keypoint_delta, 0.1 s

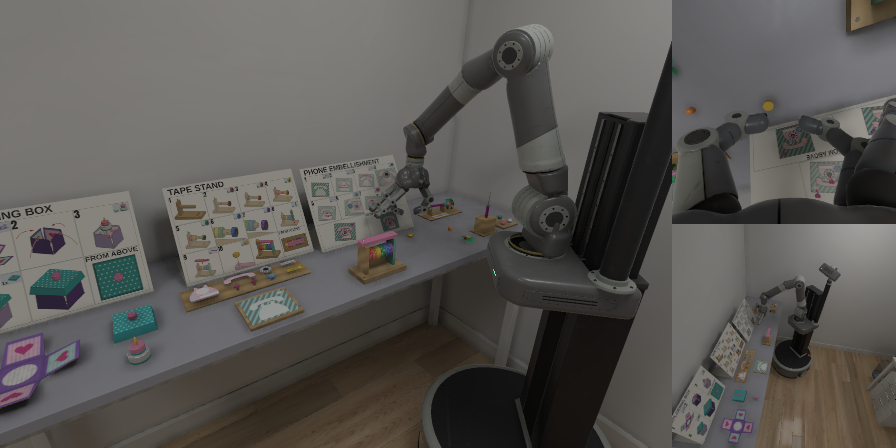R 252 472 1199, -5 100 2, -98 -4 -22, 36, tips 0 -31 158, 30 125 157, 0 29 160, -30 124 157. Base. Camera 583, 0 39 92, 100 1 0

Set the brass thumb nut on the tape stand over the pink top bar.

R516529529496502503494498481t500500500i500500500m500500500r500499501 B500500500
